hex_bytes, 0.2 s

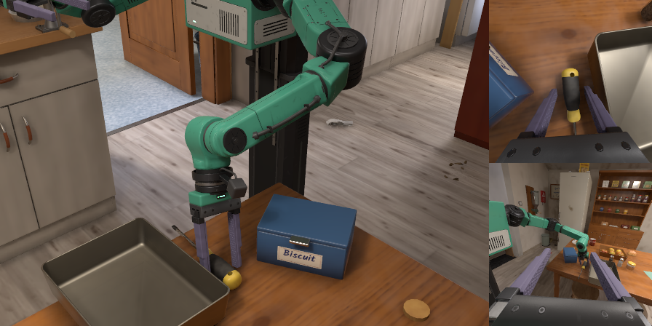R -349 293 1050, 86 10 -50, -50 0 -87, 80. L -40 641 698, 8 93 -36, -80 -15 -58, 54. Camera 663, 0 53 85, 100 0 0

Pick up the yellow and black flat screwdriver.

8008008008008008000008067FB7FC7FF8167E5D32
